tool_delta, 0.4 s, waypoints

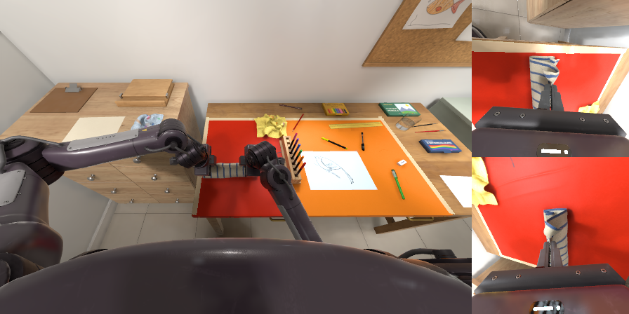R 45 564 340, -14 91 39, 1 40 -92, 2. L -104 565 343, 14 91 39, -1 -39 92, 2. Base. Head 0 56. Camera 1409, 0 83 56, 100 0 0

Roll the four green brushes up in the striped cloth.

R497528490504500499501 L499472490496500501501 B500500500 E499500
